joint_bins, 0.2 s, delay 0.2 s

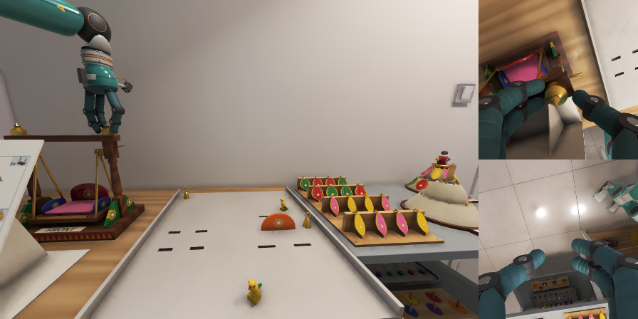R joints 4 146 -3 104 -35 70 56, 363 -407 328, 1 1 -100, -65 76 0, 29, tips 0 -24 145, 12 23 146, -12 23 147. L joints 90 131 -83 98 -70 92 -79, 225 626 287, 0 0 -100, 42 -91 0, 30, tips 0 24 145, 12 -23 146, -12 -23 146. Torso joints 479. Base. Head 46 11. Camera 173 67 287, 68 70 -20, 72 -70 0

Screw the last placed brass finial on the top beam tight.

128 128 128 128 128 128 128 60 128 128 128 128 128 128 128 128 128 116 129 134 127 133 123 214 62 128 128 128 128 128 128 128 128 128 128 128 128 128 128 128
